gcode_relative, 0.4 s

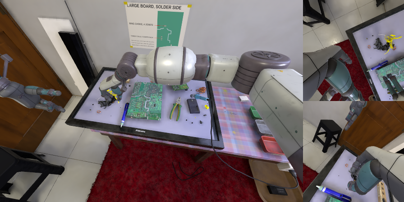R 661 209 797, 5 0 -100, 17 99 1, 30, tips 21 33 153, 30 83 155, 6 84 154. L 563 419 882, 2 -92 -40, 0 -40 92, 83, tips 21 14 152, 22 -125 154, 8 -54 93. Base. Head 0 52. Camera 230 -1 1315, 62 0 -78, 0 -100 0

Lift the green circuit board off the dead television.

T1 G91 G1 X0.0 Y0.0 Z0.0 A0.0 B0.0 C0.0 S30.5
T2 G91 G1 X0.0 Y0.0 Z0.0 A0.0 B0.0 C0.0 S83.3
M100 (base) 47.3 59.3 -2.7
